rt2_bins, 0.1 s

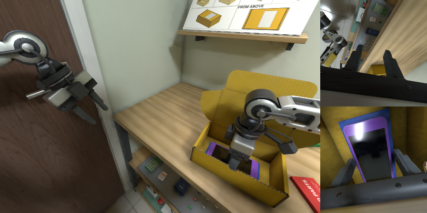R 378 -236 825, 0 0 -100, -82 58 0, 82. L 443 192 958, 15 -38 -91, 83 -46 32, 44. Base. Head 0 34. Camera 129 0 1197, 83 0 -56, 0 -100 0

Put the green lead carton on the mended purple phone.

0 128 128 136 128 128 128 64 128 128 128 128 128 128 152 128 128 128 128 128
